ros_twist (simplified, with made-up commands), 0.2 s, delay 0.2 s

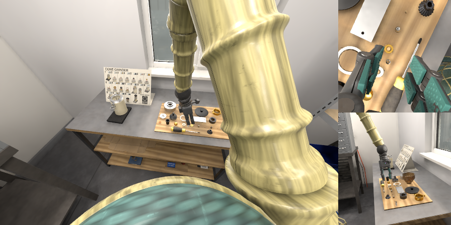R 584 -287 100, -6 -28 -96, -97 23 0, 45. Camera 129 -21 665, 69 -18 -70, -26 -97 0

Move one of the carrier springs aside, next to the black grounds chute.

twist: {linear: {x: 0.015, y: -0.019, z: -0.118}, angular: {x: 0.00, y: 0.00, z: 0.04}}
gripper: {position: 0.024}
